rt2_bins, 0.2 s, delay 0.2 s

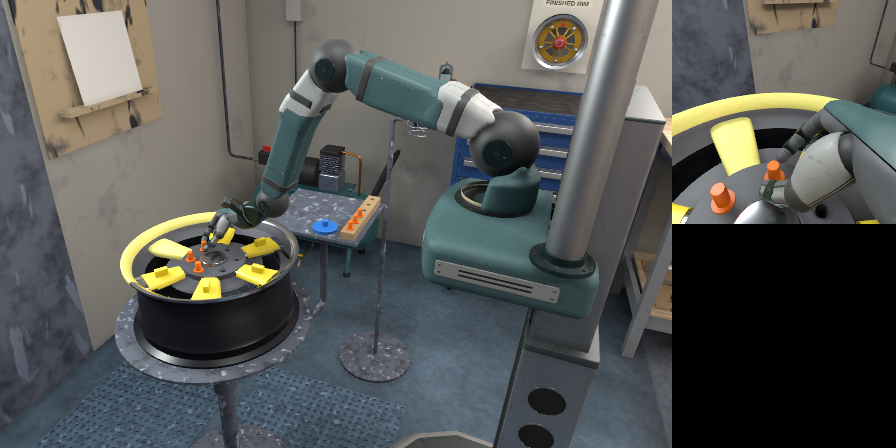R 729 -12 60, 48 47 -74, 70 -72 0, 14, tips 16 27 124, 15 68 125, 7 44 70. Base. Camera 1 873 698, 34 -82 -46, -92 -40 2

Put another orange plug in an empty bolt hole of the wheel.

0 107 102 139 128 128 117 216 128 128 128 128 128 128 128 128 128 128 128 128
